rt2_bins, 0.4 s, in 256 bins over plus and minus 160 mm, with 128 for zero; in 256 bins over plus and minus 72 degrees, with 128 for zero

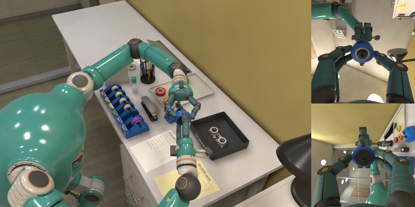R 536 26 290, -11 99 12, -3 11 -99, 53, tips 0 -35 145, 12 36 147, -12 36 147. L 535 46 293, 13 -99 -6, 99 13 -2, 44, tips 0 30 144, 12 -32 146, -12 -31 146. Base. Camera 522 -652 985, -8 73 -68, 99 11 0

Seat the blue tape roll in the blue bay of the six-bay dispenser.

0 128 129 128 128 128 128 189 128 134 127 128 124 127 128 124 127 128 128 128 128 128 128 196 128 128 128 128 128 128 128 128 128 128 128 128
